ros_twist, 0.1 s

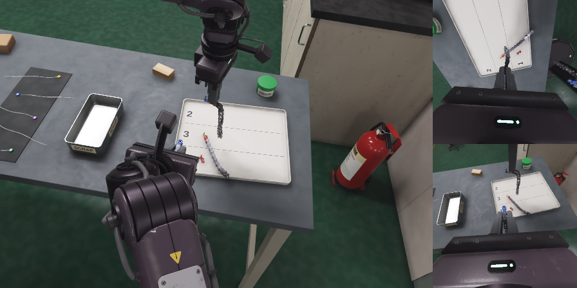R 485 137 179, 51 59 -62, 76 -65 1, 9. L 620 245 177, 0 0 -100, -77 -64 0, 2. Camera 351 -202 688, 33 51 -80, 89 -45 8

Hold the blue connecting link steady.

right_twist: {linear: {x: 0.000, y: 0.000, z: 0.000}, angular: {x: 0.00, y: 0.00, z: 0.00}}
right_gripper: {position: 0.000}
left_twist: {linear: {x: -0.045, y: -0.033, z: -0.001}, angular: {x: 0.00, y: 0.01, z: 1.13}}
left_gripper: {position: 0.000}
